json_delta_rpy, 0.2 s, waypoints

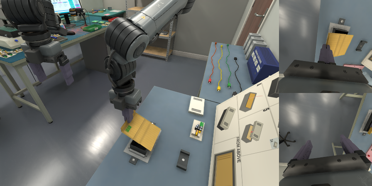R 503 48 230, 0 0 -100, 0 100 0, 94. L 520 304 105, 3 8 -100, 26 96 8, 0. Base. Camera 849 402 493, -77 -14 -62, -18 98 1

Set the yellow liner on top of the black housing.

{"right": {"position": {"x": -0.2, "y": 0.2, "z": -0.1}}, "left": {"position": {"x": 1.5, "y": 10.8, "z": -18.0}, "rotation": {"roll": -1.0, "pitch": 0.4, "yaw": 0.0}}, "base": {"forward": -0.1, "left": 0.1, "turn_left": 0.0}}
